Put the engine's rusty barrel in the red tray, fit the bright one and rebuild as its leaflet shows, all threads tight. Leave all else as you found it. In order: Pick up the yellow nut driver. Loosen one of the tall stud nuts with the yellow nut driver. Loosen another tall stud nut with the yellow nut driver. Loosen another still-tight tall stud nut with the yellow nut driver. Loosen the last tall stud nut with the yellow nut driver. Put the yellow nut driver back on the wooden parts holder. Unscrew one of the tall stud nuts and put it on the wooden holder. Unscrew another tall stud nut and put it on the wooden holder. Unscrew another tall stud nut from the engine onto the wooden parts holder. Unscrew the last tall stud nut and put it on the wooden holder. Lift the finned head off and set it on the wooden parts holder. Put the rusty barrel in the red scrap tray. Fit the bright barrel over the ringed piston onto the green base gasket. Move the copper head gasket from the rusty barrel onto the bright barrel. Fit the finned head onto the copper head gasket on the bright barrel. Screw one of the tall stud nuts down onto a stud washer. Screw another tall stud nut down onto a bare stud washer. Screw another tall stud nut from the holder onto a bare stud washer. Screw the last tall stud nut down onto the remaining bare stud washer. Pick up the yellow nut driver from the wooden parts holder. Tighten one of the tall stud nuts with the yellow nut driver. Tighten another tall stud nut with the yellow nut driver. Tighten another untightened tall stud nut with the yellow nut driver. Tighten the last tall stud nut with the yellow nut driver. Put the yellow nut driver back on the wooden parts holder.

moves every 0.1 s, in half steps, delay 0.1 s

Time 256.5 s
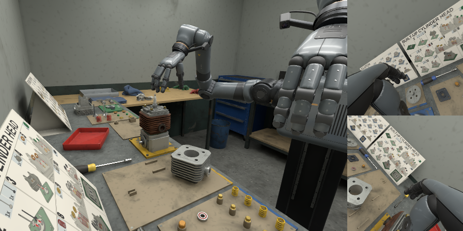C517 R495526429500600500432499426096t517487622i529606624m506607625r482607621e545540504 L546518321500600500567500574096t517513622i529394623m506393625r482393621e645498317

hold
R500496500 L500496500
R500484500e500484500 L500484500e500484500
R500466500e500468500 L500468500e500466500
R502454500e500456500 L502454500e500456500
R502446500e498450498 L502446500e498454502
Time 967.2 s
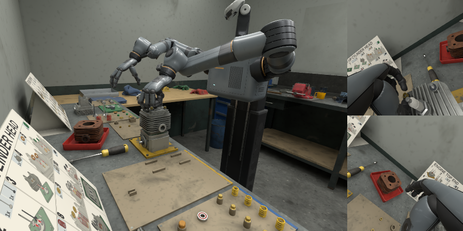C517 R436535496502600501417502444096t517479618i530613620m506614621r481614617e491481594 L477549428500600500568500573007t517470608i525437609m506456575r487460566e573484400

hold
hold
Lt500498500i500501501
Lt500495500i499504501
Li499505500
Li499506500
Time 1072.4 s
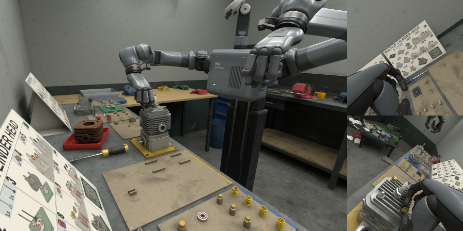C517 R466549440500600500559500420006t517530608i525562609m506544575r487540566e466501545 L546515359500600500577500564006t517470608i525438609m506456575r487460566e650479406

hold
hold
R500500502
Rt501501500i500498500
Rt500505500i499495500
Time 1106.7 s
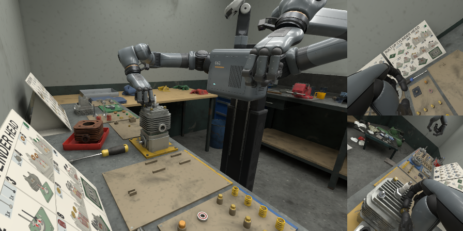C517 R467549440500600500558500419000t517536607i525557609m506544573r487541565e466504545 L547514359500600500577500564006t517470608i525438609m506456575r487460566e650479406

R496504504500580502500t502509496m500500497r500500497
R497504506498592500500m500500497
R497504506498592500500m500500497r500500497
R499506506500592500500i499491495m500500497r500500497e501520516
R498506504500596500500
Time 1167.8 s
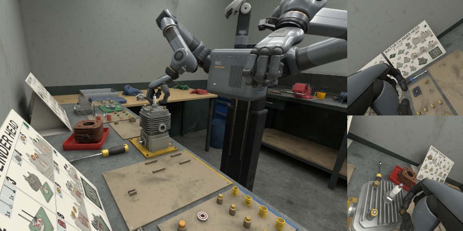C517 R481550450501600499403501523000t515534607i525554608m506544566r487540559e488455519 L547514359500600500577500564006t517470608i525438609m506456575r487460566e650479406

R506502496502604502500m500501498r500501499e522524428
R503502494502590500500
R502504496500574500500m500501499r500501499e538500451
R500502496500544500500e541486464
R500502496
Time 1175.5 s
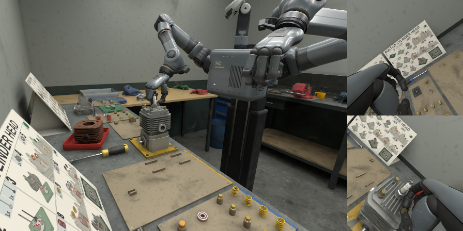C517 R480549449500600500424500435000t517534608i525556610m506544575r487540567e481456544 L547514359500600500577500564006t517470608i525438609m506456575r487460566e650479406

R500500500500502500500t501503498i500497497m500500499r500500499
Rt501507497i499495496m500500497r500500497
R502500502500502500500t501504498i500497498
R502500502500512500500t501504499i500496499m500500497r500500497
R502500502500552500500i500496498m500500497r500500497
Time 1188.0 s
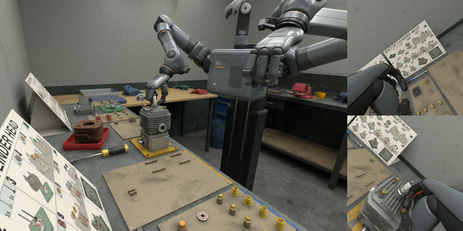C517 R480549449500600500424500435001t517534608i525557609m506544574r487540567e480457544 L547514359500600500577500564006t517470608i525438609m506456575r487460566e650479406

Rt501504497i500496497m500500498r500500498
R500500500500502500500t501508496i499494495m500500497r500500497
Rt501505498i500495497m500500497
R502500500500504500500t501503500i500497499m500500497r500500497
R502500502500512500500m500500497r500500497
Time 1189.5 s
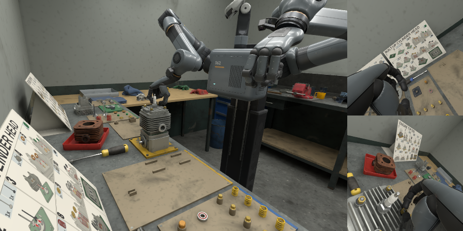C517 R481550450500600500416500554000t516535607i525555608m506545563r487542557e489457514 L547514359500600500577500564006t517470608i525438609m506456575r487460566e650478406

Rt503507497i500493496
Rt502506498i500494497
R500502498500496500500t501502499i500498499
R498502498500486500500t500499500i500501500r500500501
R496502498500448498500t500498500e493488533
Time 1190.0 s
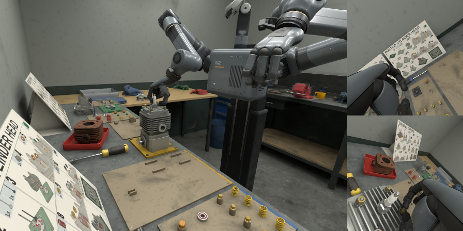C517 R481550450499600499415500552000t516535607i525556608m506545563r486543556e489456514 L547514359500600500577500564006t517470608i525438609m506456575r487460566e650478406

R494500499502410498500t500498500i500502500
R494498500500394498500t500497500i500503500
R494498502500390498500t500497500i500504500e470500599
R496498500500388498500t500497500
R498498496498396498500t501499500i500503500m500499505r500498504e474518597
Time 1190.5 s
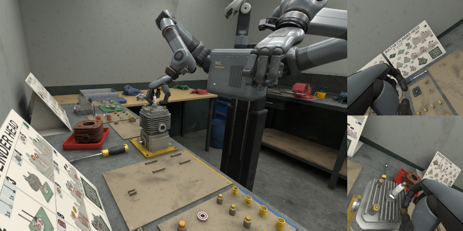C517 R480550450501600500402501479004t516531607i525559609m506545563r486543557e484455531 L547514359500600500577500564006t517470608i525438609m506456575r487460566e650479406

R500498498498436500500t501500501m500500506r500499505
R500498500498478500500m500500506r500499505
Rm500500506r500499505
Rm500499505r500499504
R500500500500500500500m500499504r500500503
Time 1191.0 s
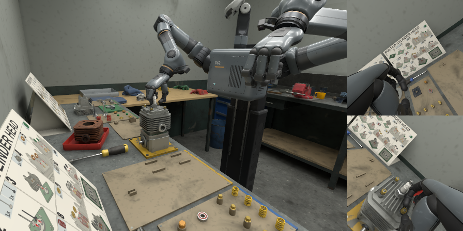C517 R480549449500600500424500435006t517530608i525562609m506544572r487540564e480457544 L547514359500600500577500564006t517470608i525438609m506456575r487460566e650478406

Rm500500502r500500502
Rt501505500i500496500
hold
Ri499495500
Rt500503500i500495500
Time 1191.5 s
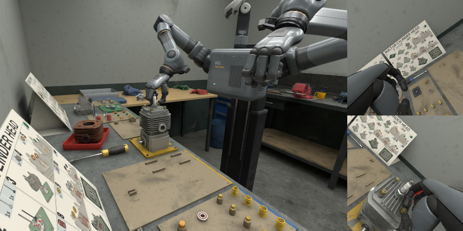C517 R480549449500600500424500435001t517534608i525559609m506544575r487540567e480457544 L547514359500600500577500564006t517470608i525438609m506456575r487460566e650478406

Rt500497500i500498500
R500500500500502500500t501501498i500498498m500500499r500500499
Rt501506496i500495496m500500497r500500497
Rt501509496i499492495
R500500500500502500500m500500497r500500497
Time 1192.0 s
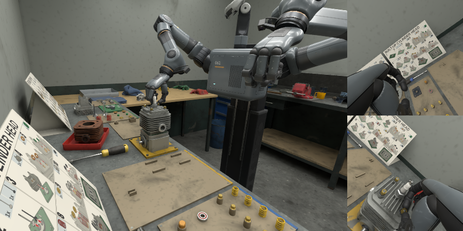C517 R480549449500600500423500436000t517535606i525556608m506544573r487540565e480457544 L546514359500600500577500564006t517470608i525438609m506456575r487460566e650478406

R500500500500504500500t501508497i499492496m500500497r500500497
R500500502500524500500i499491496m500500497r500500497
R502502504500558500500m500500497r500500497
R502502504500582500500t502509496m500500497r500500497e522484424
R502504504500588502500
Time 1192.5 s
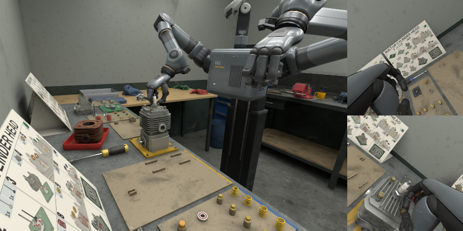C517 R480549450501600499408500461000t517535607i525556608m506544568r487540560e483455534 L547514359500600500577500564006t517470608i525438609m506456575r487460566e650478406

R502504504500590502500m500500497r500501498e529494415
R502504502500590500500
R504504502502570500500
R502504502502534500500m500501498r500501499
hold
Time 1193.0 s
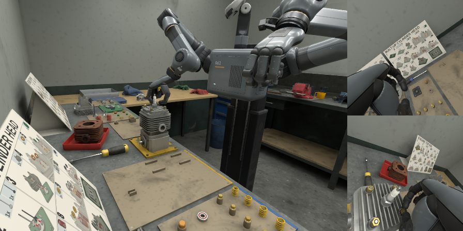C517 R481550450500600500406500533000t516536607i525556609m506544565r487541558e488455518 L547515359500600500577500564006t517470608i525438609m506456575r487460566e650479406

hold
hold
R500504502500494500500t501504498i499495497
R498504502500486500500t499500500i500499500
R496504500500456498500t500499500i500501500
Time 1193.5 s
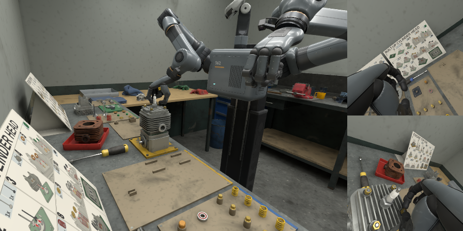C517 R481550450500600499406500533000t517535607i525556609m506545563r487542557e488455518 L547514359500600500577500564006t517470608i525438609m506456575r487460566e650479406

R496502500500426498500t500498500i500502500e483492560
R496500500500412498500t500498500i500503500
R496498500500410498500t500497500i500503500
R498498498500408498500t500497500i500503500e475514586
R498498496500414500500t500498500i500503500m500499503r500499502
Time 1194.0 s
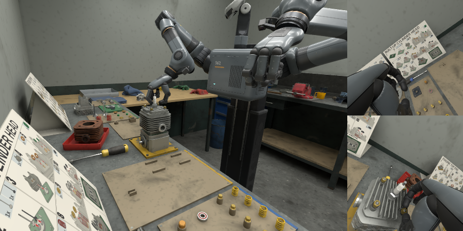C517 R480550450501600500407501463004t516532607i525559609m506545563r487542557e482456538 L546514359500600500577500564006t517470608i525438609m506456575r487460566e650479406

R500498498498444500500t501499500m500500506r500499505
Rt501500501m500500506r500499505
Ri500501500m500500506r500499506
Rm500500505r500499505
Rm500499504
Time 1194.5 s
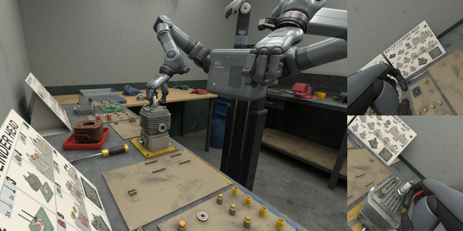C517 R480549449500600500424500435006t517530607i525562609m506544571r487540564e480458545 L547514359500600500577500564006t517470608i525438609m506456575r487460566e650479406

Rm500499503r500500502
R500500500
Rm500500501
hold
hold
Rt500505500i499495500
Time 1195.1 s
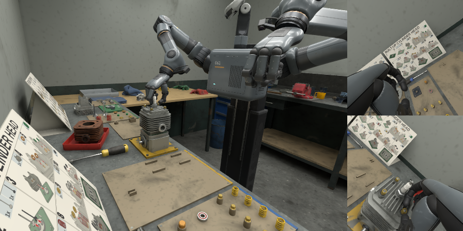C517 R480549449500600500424500435006t517530608i525562609m506544575r487540567e480458545 L547514359500600500577500564006t517470608i525438609m506456575r487460566e650479406

hold
Ri499495500
Rt500498500i499495500
Ri500497500
Rt501502498i500497498m500500499r500500499
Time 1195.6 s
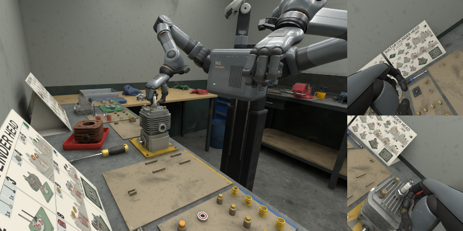C517 R480549449500600500424500435000t517533608i525556609m506544575r487540567e480458545 L547514359500600500577500564006t517470608i525438609m506456575r487460566e650479406

R502500502500502500500t501507497i499495496m500500497r500500497
Rt502510496i500492495
R502500502500504500500t501506497i499493496m500500497r500500497
R502500502500512500500t501506497i499492495m500500497r500500497
R502500502500552500500t501507497m500500497r500500497e514484451
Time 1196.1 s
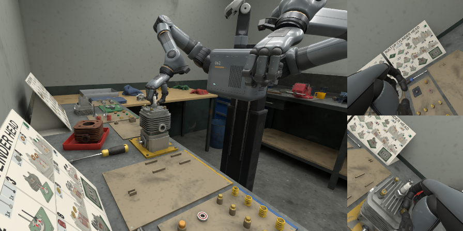C517 R480549449500600500422500438000t517535607i525556609m506544571r487540563e480458544 L546514359500600500577500564006t517470608i525438609m506456575r487460566e650479406

R504500504500594500500m500500497r500500497
R504502504500614502500t501509497i499490495m500500497r500500497e533484393
R504502502500618502500
R506502501500618502500m500500497r500501498e534508401
R506504501500616502500
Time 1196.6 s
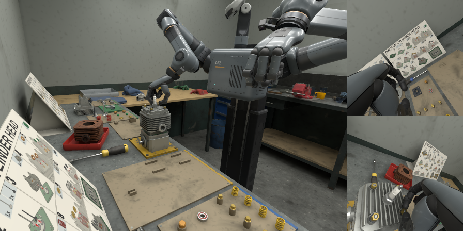C517 R481550450500600499406501534000t516535607i525556609m506544566r487540558e488455518 L547515359500600500577500564006t517470608i525438609m506456575r487460566e650478406

R506506500502602500500
R506506500502588500500t503509496m500501498r500501499e516524447
R504506500500574500500e546494448
R504506500500544500500e547482462
R502504500500516500500
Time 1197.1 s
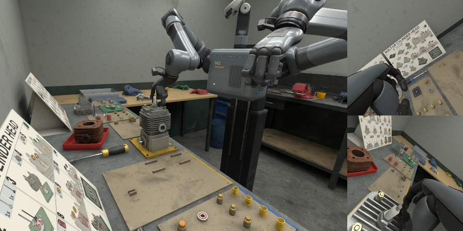C517 R482550450499600500454500589000t517535607i525556609m506545564r487542557e496457504 L547514359500600500577500564006t517470608i525438609m506456575r487460566e650478406

hold
R500504500
R498500500500500500500
hold
hold
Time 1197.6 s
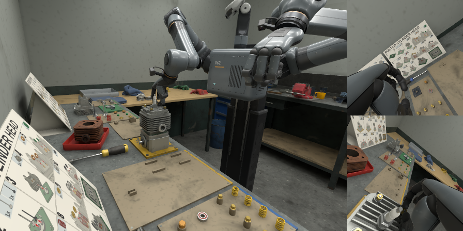C517 R482550450499600500455500589000t517535607i525555609m506545564r487542557e497457504 L547514359500600500577500564006t517470608i525438609m506456575r487460566e650478406

hold
R500502500500496500500t502507497i499492495r500501499
R500502500500484498500t501503499i500497498r500501500
R498502500500444498500t500499500i500501500r500499500
R494502502500404498500r500499501
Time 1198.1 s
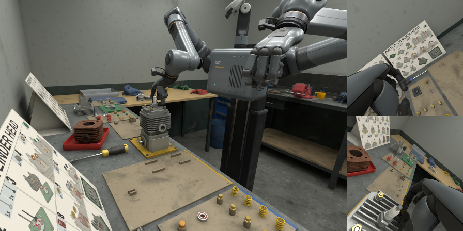C517 R482550449500600500439500579000t517535607i525556609m506545564r486542557e496455506 L547515359500600500577500564006t517470608i525438609m506456575r487460566e650478406

R494500504500386498500t500498500i500502500e489462565
R494500502500382498500t500497500i500502500
R494498500500382498500t500495500i501506500m500500501r500500501
R496498498500382498500m500499505r500499505
R500500498500380498500t500499501i500503500m500498507r500499505e438530620
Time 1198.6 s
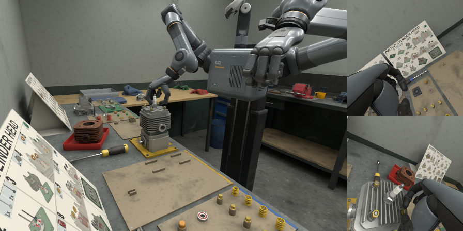C517 R480550449501600501401501483007t517529607i525562609m506544565r487541559e490449527 L547514359500600500577500564006t517470608i525438609m506456575r487460566e650478406

R500500498498388498500m500499507r500499506e428560622
R498498500498430498500t501501500m500500506r500500505
R498498500498474500500m500501504e483522534
Rr500500502
hold
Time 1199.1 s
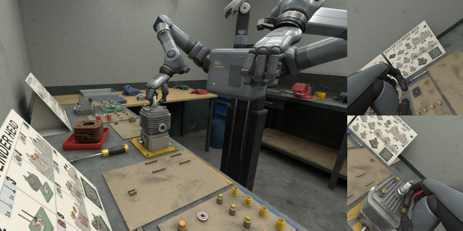C517 R480549449500600500424500435007t517530607i525563609m506544574r487541566e480458544 L546514359500600500577500564006t517470608i525438609m506456575r487460566e650478406

R500500500m500500501
hold
Rt500504500i500495500
hold
Rt500504500i500495500
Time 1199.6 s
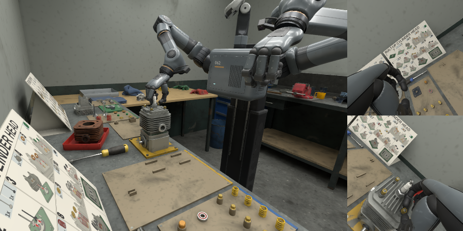C517 R480549449500600500424500435002t518533607i525559609m506544575r487540566e480458544 L546514359500600500577500564006t517470608i525438609m506456575r487460566e650478406

Rt500503500i500499499
R500500500500502500500
Rt500501499i500496498m500500499
Rt501504497i500492497m500500497r500500497
Rt501507496i499490495
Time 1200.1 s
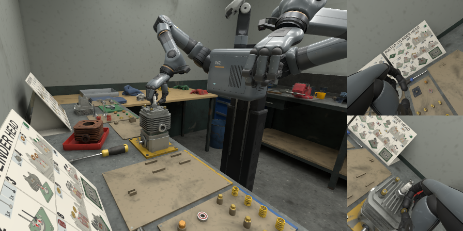C517 R480549449500600500424500436000t517534607i525557609m506544574r487540566e480458544 L547514359500600500577500564006t517470608i525438609m506456575r487460566e650478406

R500500500500502500500m500500497r500500497
R502500502500504500500t501509496i499491495m500500497r500500497
R502500504500530500500t502509496m500500497r500500497
R502502504500572500500m500500497r500500497e517484434
R502502504500602502500m500500497r500500497
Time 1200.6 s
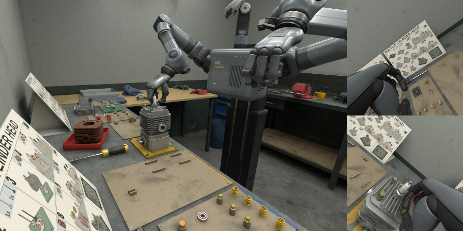C517 R480549449501600500409501458000t516535606i525556609m506544569r487540561e481456537 L546514359500600500577500564006t517470608i525438609m506456575r487460566e650478406

R504502504500612502500e534490397
R504504502500614502500m500500497r500501498
R504504502500614502500e530512407
R506504501500588500500
R504504502502542500500i499491495m500501498r500501499
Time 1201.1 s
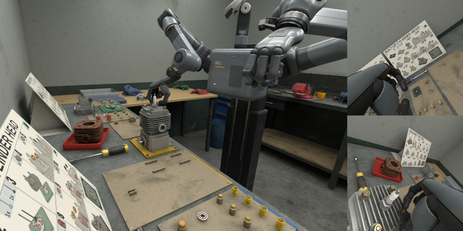C517 R481550450500600499412500548000t516535606i525556609m506544565r487541558e488456517 L547514359500600500577500564006t517470608i525438609m506456575r487460566e650478406

hold
R502504502
R502504502500500500500
hold
hold
R500500500500500500500
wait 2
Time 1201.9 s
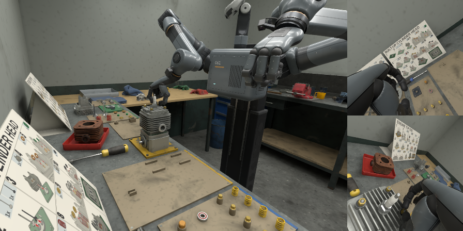C517 R481550450499600499418500557000t517535606i525556609m506545563r487542557e489457513 L547514359500600500577500564006t517470608i525438609m506456575r487460566e650478406

hold
R500502502500496500500t502505498i500494497
R500504502500484498500t500501500i500499500
R498504502500448498500t500499500i500501500
R496502502500410498500t500498500i500502500
R496500500500390500500t500497500i500502500e475488584
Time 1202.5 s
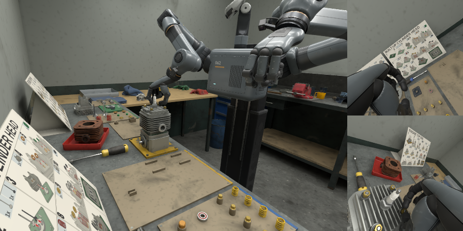C517 R481550450500600499403501523001t516534607i525558609m506545563r487542557e486456521 L547515359500600500577500564006t517470608i525438609m506456575r487460566e650478406

R496500500500386500500t500497500i500502500
R498498498500386498500t500496500i500503500
R498498496500394498500t500498500i500504500m500499503r500499502e474518600
R498498498500432500500m500499507r500499505
R500498500498474500500t501500501m500498507r500499505
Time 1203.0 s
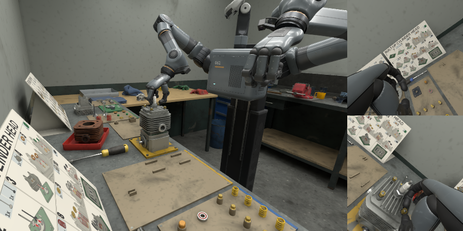C517 R480549449500600500421501439006t516530607i525562609m506544565r487542558e480457541 L546514359500600500577500564006t517470608i525438609m506456575r487460566e650478406

Rm500500506r500499506
Rm500500505r500499505
hold
hold
R500482500r500500501
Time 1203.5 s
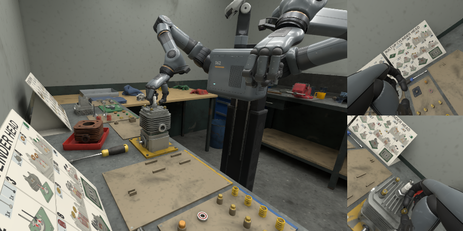C517 R480549449500600500424500435006t517530608i525563609m506543574r487540566e480458545 L547514359500600500577500564006t517470608i525438609m506456575r487460566e650478406

R496462502500498500500
R481452508500488500500
R459452515500474500500
R430466526500460498500e495526579
R410482534502450498500e492540577
